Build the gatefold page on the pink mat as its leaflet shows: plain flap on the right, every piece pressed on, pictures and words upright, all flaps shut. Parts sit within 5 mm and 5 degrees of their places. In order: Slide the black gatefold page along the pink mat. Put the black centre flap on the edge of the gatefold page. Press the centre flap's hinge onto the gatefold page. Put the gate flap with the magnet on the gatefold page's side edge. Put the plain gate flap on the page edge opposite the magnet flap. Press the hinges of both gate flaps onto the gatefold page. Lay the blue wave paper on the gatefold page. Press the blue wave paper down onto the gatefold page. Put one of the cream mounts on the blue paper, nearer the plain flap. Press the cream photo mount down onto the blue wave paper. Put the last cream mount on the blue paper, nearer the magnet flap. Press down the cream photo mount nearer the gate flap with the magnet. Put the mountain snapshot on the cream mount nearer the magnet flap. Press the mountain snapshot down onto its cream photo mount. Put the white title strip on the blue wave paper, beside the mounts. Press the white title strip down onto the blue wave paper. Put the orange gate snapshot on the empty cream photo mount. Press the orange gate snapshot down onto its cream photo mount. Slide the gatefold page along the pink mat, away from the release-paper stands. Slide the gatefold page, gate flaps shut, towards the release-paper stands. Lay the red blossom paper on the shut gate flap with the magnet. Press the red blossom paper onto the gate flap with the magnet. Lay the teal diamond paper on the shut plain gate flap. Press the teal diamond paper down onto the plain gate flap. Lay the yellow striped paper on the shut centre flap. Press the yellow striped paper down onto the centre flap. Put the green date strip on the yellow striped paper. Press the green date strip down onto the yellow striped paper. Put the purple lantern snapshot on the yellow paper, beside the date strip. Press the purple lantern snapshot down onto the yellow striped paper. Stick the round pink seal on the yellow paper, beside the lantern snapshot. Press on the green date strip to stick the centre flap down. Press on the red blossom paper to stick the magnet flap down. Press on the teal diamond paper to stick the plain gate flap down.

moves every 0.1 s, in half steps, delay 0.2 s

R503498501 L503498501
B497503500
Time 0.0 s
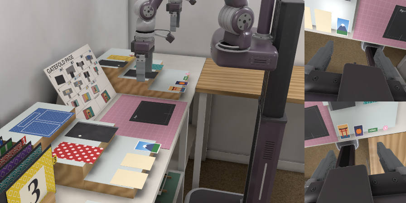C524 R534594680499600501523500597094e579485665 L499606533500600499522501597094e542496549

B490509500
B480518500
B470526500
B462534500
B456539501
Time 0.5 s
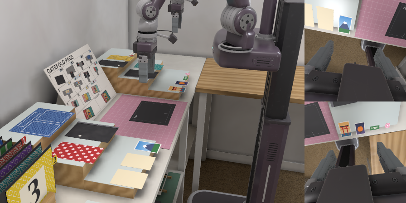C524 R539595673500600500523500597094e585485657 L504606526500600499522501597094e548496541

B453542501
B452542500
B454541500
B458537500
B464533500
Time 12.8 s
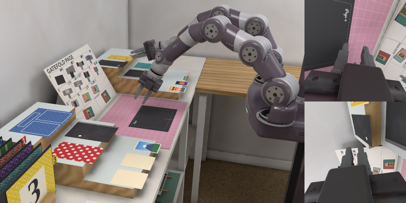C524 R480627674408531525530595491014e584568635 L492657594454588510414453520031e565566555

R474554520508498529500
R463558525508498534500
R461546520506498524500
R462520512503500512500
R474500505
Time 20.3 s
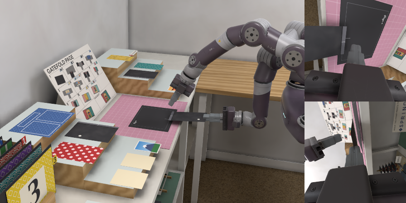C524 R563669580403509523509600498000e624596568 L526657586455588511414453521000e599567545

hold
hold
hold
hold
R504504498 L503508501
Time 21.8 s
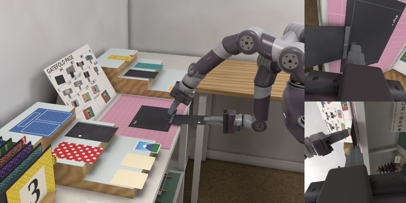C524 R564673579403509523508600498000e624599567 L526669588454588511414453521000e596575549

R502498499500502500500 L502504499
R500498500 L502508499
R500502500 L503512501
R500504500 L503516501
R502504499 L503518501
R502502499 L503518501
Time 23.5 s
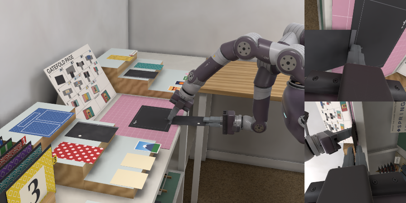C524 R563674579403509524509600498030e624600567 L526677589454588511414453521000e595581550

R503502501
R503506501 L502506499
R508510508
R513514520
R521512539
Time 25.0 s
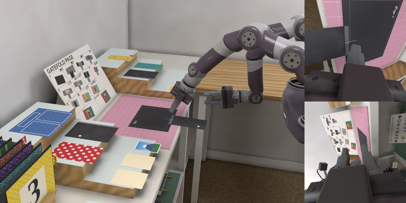C524 R567658620405519523518598495030e624579606 L527664585458588521421453540000e596569544

R423462582496502486500 L421468419516490532500
R412472578496502486500 L412468410518480536500
R408474578496502486500 L413464403518476536500
R409476575496500486500 L418460398514476536500
R405476577495500485500 L424456392512476538500
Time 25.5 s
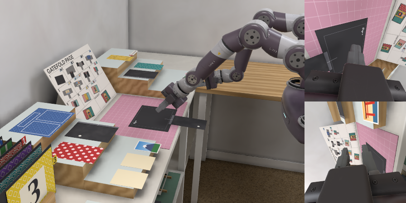C524 R546649642408530523529595493030e626568618 L508655565435571528435429527000e592566531

R410478573496502486500 L430458391512478536500
R412478569496502486500 L437462388511482535500
R427480558497502488500 L444468387508490534500
R450486540497502493500 L451478388507496530500
R473490518 L462484403507500525500
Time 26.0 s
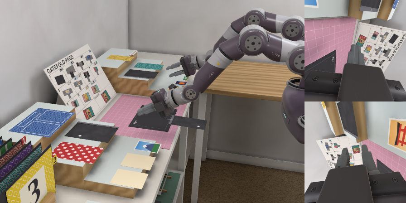C524 R523643662412542523541591490030e619571626 L490645537413544521457410510000e587569517

R487494506 L473488424506500519500
R497498497500500500500 L485492456503500512500
L495496483
L500498496
hold
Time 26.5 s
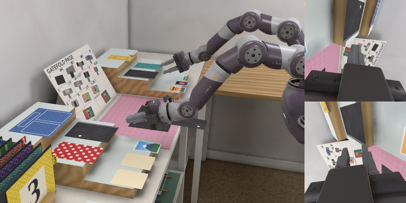C524 R519642664413544523543590489030e617572627 L484643521408531523470405507000e584574507

hold
hold
hold
R501498497
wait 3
R501506506502500510506 L490510487502500510536
R497516519504500520500 L477526473505502522500
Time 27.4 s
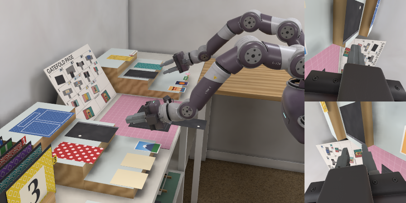C524 R519642664413544523543590489030e617572627 L483643521408531522470405507000e584574507

R493530534508500534500 L459544461508502529500
R488536542513498545500 L448544462509500531500
R484536542512500543500 L448534477506500524500
R476526535507500532500 L459514496
R471514524504500518500 L474502505
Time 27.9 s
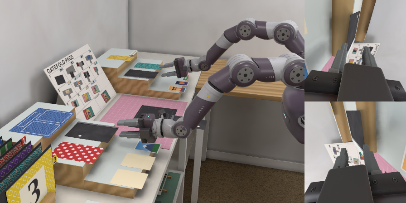C524 R517649671405519524519598496036e613591634 L474652513404511524489401502036e575596502

R471506513 L486498504
R478498505 L496498500501500502500
R487498501
R496498500 L502498499
hold
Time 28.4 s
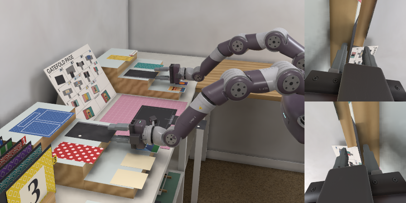C524 R509652676403508524508600498036e610601635 L468653514403508525493400502036e574600502

hold
hold
R502498499501500502464 L502498499500500500464
hold
R502498499500500500500
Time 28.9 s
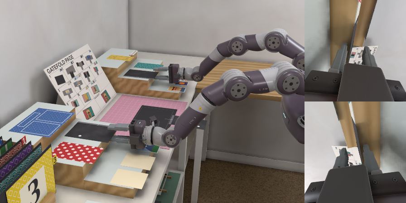C524 R509652676403508524507600498035e610602635 L468653514403508525493400502019e574600502

hold
R504494498 L504496500
R504490498 L504490500
R505482496 L507482501
R512472482 L520470511499500498500
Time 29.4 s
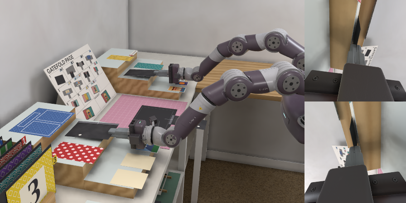C524 R509652676403508524507600498000e610601635 L468652514403508525493400502000e574600503

R520466461499498498500 L537466525499502498500
R530470430500496496500 L560470548498504496500
R535480401499494494500 L579482570498504495500
R539492380499492492500 L593490586497504493500
R542498372498492490500 L598498594498506490500
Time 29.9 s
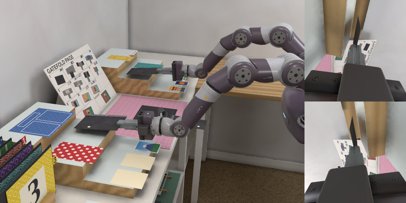C524 R515645662403510522510599498000e612588629 L480646523404511526490401503000e579586508

R545506375497490484500 L602506593495510483500
R552516385496486476500 L604514587492514477500
R556526403496482467500 L604522577488518468500
R556530425495480463500 L594528564486518464500
R547528449496482467500 L572524545486516469500
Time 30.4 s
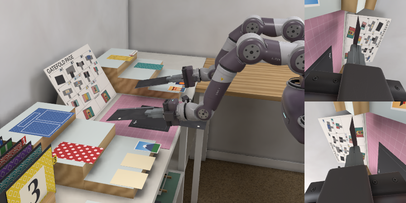C524 R527648633405528512528596497000e617574615 L506649546410528534473404510000e589571520

R533520470498488477500 L548518529490512478500
R517510484499494487500 L524510514
R506502493498496495500 L509502505
Re501500502 Le492496501
R502498499
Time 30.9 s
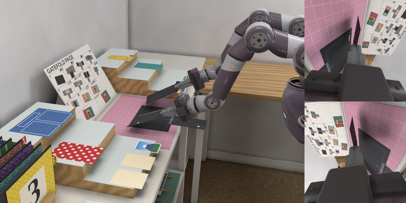C524 R534653625411545503545589499000e620568613 L516653553419545538460411519000e594566523

L502498499499500498500
hold
L502498499
hold
hold
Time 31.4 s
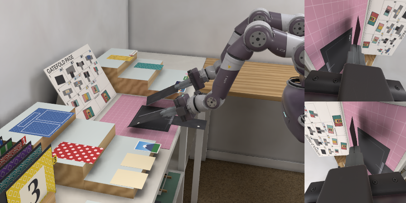C524 R534653625411545502545589499000e621568613 L516653553420546538459411520000e593565523

R499502507500508500500 L492508492501488502500
R496508515500516500500 L485516485501476502500
R493516523500524500500 L483524481500472500500
R492520527502528499500 L484524483500474500500
R496520521502522499500 L491522489500484500500
R500516511500514500500 L498514496500494500500
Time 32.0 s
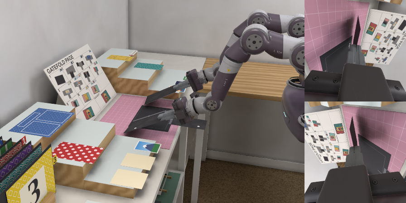C524 R532656629412545516545589492000e618571611 L513658550414545524456411512000e591569527

R503510503
R504506500
R502504499
hold
hold
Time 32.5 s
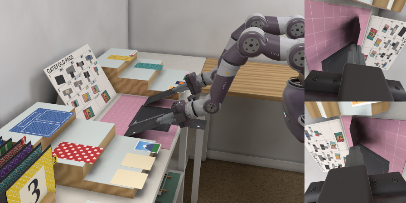C524 R532659631413545521544589489000e617574611 L512660549413545521456411511000e591571528

hold
R508512499500500496514 L505512498500500496514
R512528497499500492500 L511528495499500492500
R516542497497500488500 L515544495497500488500
R516548497497500488500 L516548497497500488500
R514544496497500488500 L514544498497500488500
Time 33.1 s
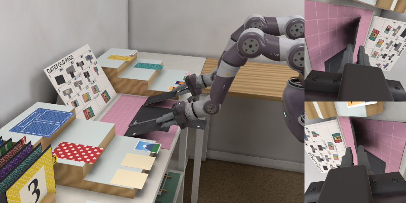C524 R533664630415549521547587489014e615576611 L513664549415549521453413511014e589573528

R512534497498500490500 L514534496498500490500
R517518495 L517520495
R525506493 L523506492
R527498492 L527498492
R527494492 L531496495
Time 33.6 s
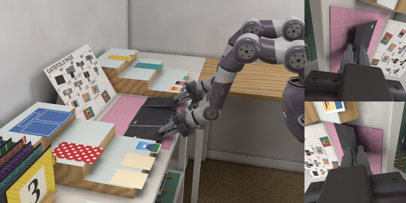C524 R537673630419556520554583487014e614578611 L517673548419556520446417513014e588576528

R521484484499498498500 L528484505
R510472474499494498500 L522472516499504498500
R483468466500478496500 L500468539498522495500
R455470463499462492500 L479468555497538493500
R445476470499460492500 L467474554497542493500
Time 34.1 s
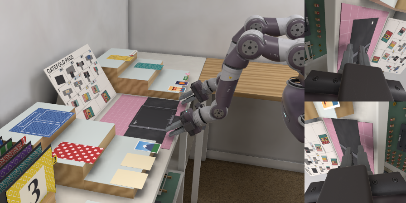C524 R541669625419557516555582489014e617573610 L523670550420556522446417515014e592571529

R454482479499464492500 L469482544497536493500
R475488489499478494500 L482488523498522495500
hold
R502496499
hold
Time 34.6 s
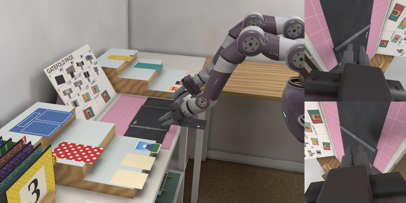C524 R531665619422562495562579505014e615572613 L516665561433562541447421532014e590569526

R497500499500500500486 L499500503500500500486
R481508497497500499500 L485508511501500497500
R463514495495502498500 L470516522505498496500
R441524491492502497500 L454524534506496493500
R432528489491504495500 L445528539507496490500
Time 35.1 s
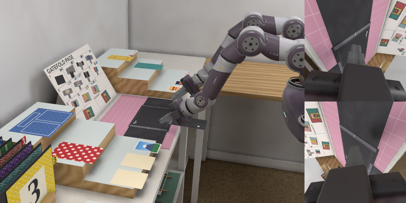C524 R528666619422562494562578504000e612574613 L515666562434562541447422532000e588572527

R444528492492504497500 L454528534506498493500
R463524495495502498500 L470524522503498497500
R483520496 L489520509502498499500
R497518497 L499518503
R502514499 L503516501
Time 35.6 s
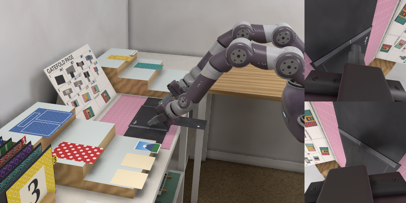C524 R514673617424565491565576497000e604584613 L503674570436564542441424527000e582583531

R504512498 L502512499
hold
hold
hold
R504494498 L502494499
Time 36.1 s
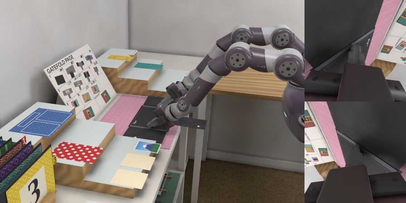C524 R514675617423564492564577498000e603587613 L503676570435563543442423526000e581585531

R504480498 L504478498
R504470498 L503468497
R505470498500496500500 L501460488501498502500
R509468496501486502500 L497446469501492508500
R513468494501474502500 L491428449500488515500
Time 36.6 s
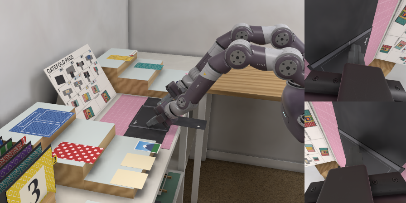C524 R514672617424564491565576498000e604582612 L503672570436564542441424526000e583580530

R516468491501464502500 L485412432501484522500
R519470489501458502500 L481402417502480525500
R523472488501454502500 L473406405502480523500
R523472488501452502500 L465418400501482517500
R524474490501450502500 L453432394500484511500
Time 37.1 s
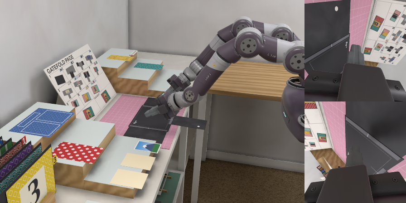C524 R517664615428563472561577516000e606577619 L500651553421551534452414518000e589567522

R524474490501450502500 L447442394501486506500
R524474490501450502500 L446448397500488504500
R526472491502450504500 L448452403502490504500
R526472491502450504500 L462464425502492504500
R527472492501450502500 L476474451
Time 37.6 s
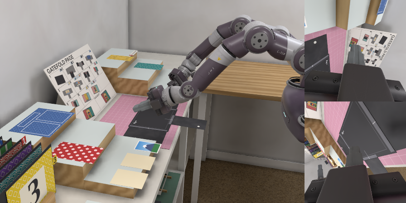C524 R523657613446563445547577542000e606578625 L487635527414545524457411512000e588563509

R528472494501452502500 L490486478
R528472494501452502500 L497492493498498501500
R526474495501454502500
R526476495501458502500
R520482496501468502500
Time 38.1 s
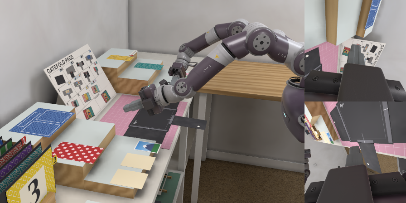C524 R530651611472564428524577559000e603586628 L482631518413544522457410511000e588563506

R514488496501478502500
hold
R505496498
hold
hold
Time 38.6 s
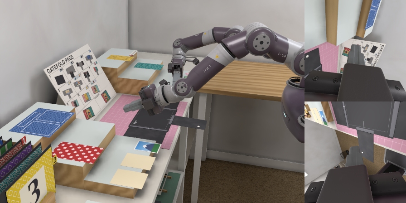C524 R533648611487565425511576564000e602590629 L482631518413544521457410511000e588563506

hold
hold
hold
R504498500
hold
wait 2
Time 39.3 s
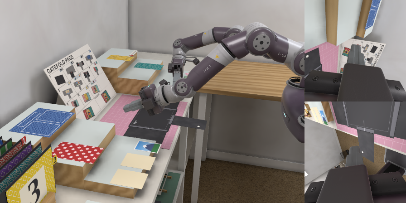C524 R533648611487564425511577563000e602590629 L482631518413544521457410511000e588563506

B503500500
B513500500
B527499501
B540499501
B549499501
L496502502 B551499501
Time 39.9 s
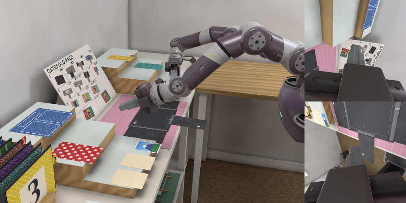C524 R525647613487564425510576564000e592591631 L473630520413544521458410510000e578563508

B548499501
B541500500
B529500500
B515500500
hold
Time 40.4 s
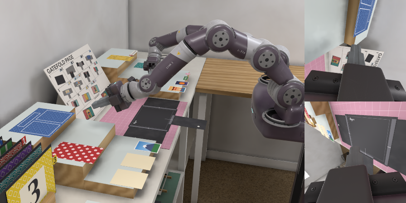C524 R501648618487564425511577563000e571589637 L450631525413544521457410511000e557562514

hold
hold
hold
hold
hold
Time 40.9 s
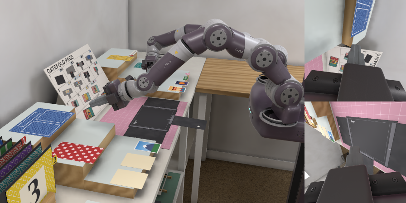C524 R501647618487564425510577564000e569590637 L450631525413544521457410510000e556563514

hold
hold
hold
hold
L480512504501500508532
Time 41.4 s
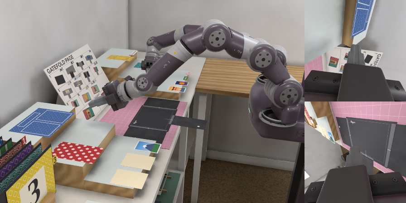C524 R501648618487564425510577563000e569590637 L450631525413544521457410510000e556563514

L458524510505500515500
L432540515505500522500
L419542518506502524500
L427534517504502518500
L447516513502500510500
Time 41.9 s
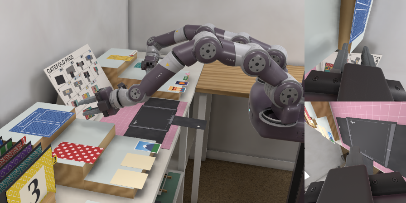C524 R501648619487564425511577564000e569590637 L437638528408532523469405508032e547579515

L469500509
L484496507
hold
hold
hold
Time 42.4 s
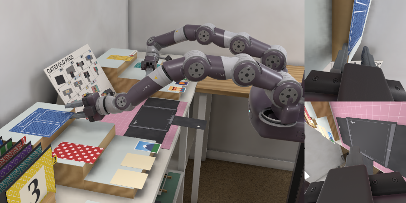C524 R501648619487564425510577563000e570590637 L428641530407528523473404507032e542589516

L502498499501500502468
hold
L502498499500500500500
L503496501
L503494501
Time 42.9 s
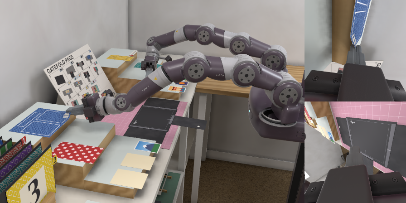C524 R501648618487564425511577563000e570590637 L428641530407528523473404507000e542590516

L502490499
L502482499
L499472498
L496464495
L493466494
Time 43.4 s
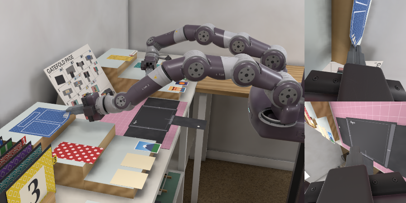C524 R501648618487564425511577563000e570590637 L428638530407528523473404507000e543587516

L489462494
L484458494
L480452494
L479444496
L490460491
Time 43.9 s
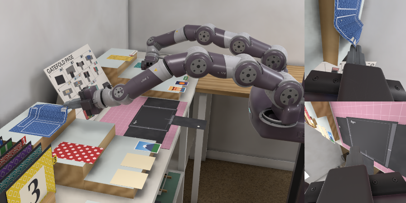C524 R501647618487564425510576564000e569590637 L425629527407528524473404507000e543585514

L499444492
L507438497
L521442508502500504500
L536454523502500504500
L563474549501502506500
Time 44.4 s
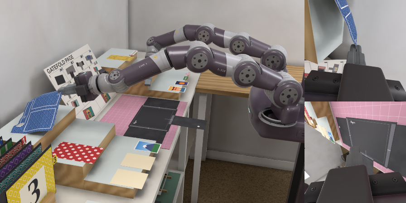C524 R501648618487564425511577564000e570590637 L425616527407527523474404506000e545578514

L587492569502502510500
L602504577503502512500
L606508578503502512500
L607512580502502510500
L606514578502502510500
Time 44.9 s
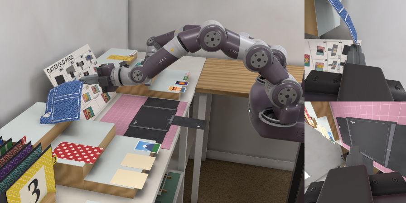C524 R501648619487564424511577563000e569590637 L446613543405518525483402504000e557562522

L609520574502502510500
L609524570502500510500
L610526567501500508500
L610528567501500508500
L610528567501500508500
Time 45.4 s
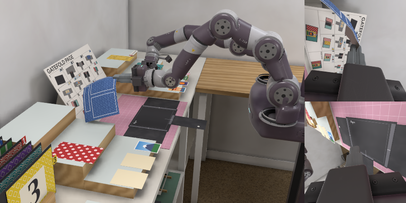C524 R501648619487564424511577563000e569590637 L474618562404509526491400502000e568557533

L610528567501500508500
L608530566501502508500
L603532564501502508500
L596540560501500506500
L591546558502500505500
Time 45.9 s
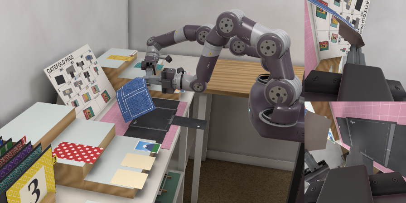C524 R501648619487564424511577563000e569590637 L501626580404502526498400501000e577560549

L577556551502500504500
L563566544
L551572545
L541572548
L533570549499502498500
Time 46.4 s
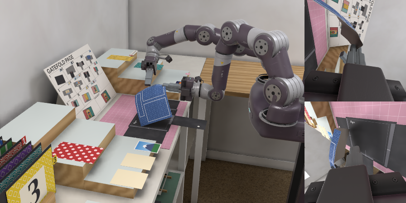C524 R501648619487564425511577563000e569590637 L520641594403500526500400500000e585575566

L525566548498502495500
L518564545495502485500
L513562540494500476500
L511552530493500468500
L510546522490502463500
